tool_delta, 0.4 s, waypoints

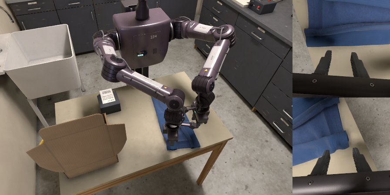R 129 865 506, 7 100 5, -6 5 -100, 47. L 260 855 600, -1 100 8, -13 -8 99, 40. Base. Camera 1759, 0 74 67, 100 0 0

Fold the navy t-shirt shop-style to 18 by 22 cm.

R491515536503492471501 L496416547499500491500 B500500500
